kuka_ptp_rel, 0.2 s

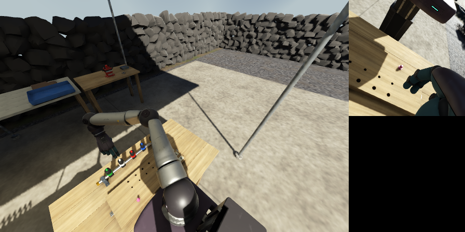R joints 21 77 72 61 135 -109 45, 545 72 223, 0 -3 -100, -99 12 0, 73, tips 15 3 124, 24 91 126, 7 91 125, -10 40 66, -22 39 60. Torso joints 844. Base. Camera 1 93 884, 51 -53 -68, -72 -69 0

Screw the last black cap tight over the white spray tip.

END
